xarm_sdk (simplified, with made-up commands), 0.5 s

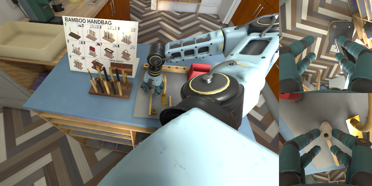R 293 -392 55, 0 0 -100, -97 -23 0, 19, tips 19 -16 131, 19 18 131, -19 18 131, -19 -18 131. L 343 279 370, 0 0 -100, 0 -100 0, 40, tips 19 28 131, 19 -28 131, -19 -28 131, -19 28 131. Base. Head -51 54. Camera 99 -57 566, 37 -45 -81, -77 -63 0
right.set_servo_cartesian([292.7, -392.4, 55.5, -179.9, 0.2, -76.8])
right.set_gripper_position(141)
right.move_thumb(18.9, -16.5, 131.5)
right.move_index(18.6, 18.3, 131.0)
right.move_middle(-18.6, 17.6, 131.2)
right.move_ring(-18.6, -17.6, 131.0)
left.set_servo_cartesian([343.3, 278.7, 369.9, -179.9, 0.0, 0.1])
left.set_gripper_position(305)
left.move_thumb(18.6, 28.2, 131.1)
left.move_index(18.6, -28.1, 131.1)
left.move_middle(-18.6, -28.1, 131.1)
left.move_ring(-18.6, 28.2, 131.1)
base.move(0.0, 0.0, 0.0)
head.move(-50.6, 54.1)

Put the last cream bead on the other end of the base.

right.set_servo_cartesian([292.8, -391.7, 55.4, -179.9, 0.0, -76.5])
right.set_gripper_position(7)
right.move_thumb(18.9, -6.1, 126.8)
right.move_index(18.6, 2.3, 125.2)
right.move_middle(-18.6, 2.5, 125.3)
right.move_ring(-18.6, -2.7, 125.1)
left.set_servo_cartesian([342.5, 279.1, 370.0, -179.9, 0.0, 0.1])
left.set_gripper_position(306)
left.move_thumb(18.6, 27.6, 131.3)
left.move_index(18.6, -27.6, 131.6)
left.move_middle(-18.6, -27.6, 131.6)
left.move_ring(-18.6, 27.6, 131.5)
base.move(0.1, 0.0, 0.0)
